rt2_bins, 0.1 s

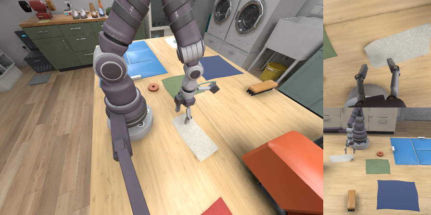R 185 -68 48, 0 -1 -100, 10 -100 1, 52. Camera 27 -268 382, 22 60 -77, 94 -35 0

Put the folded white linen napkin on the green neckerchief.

0 128 128 128 128 128 128 110
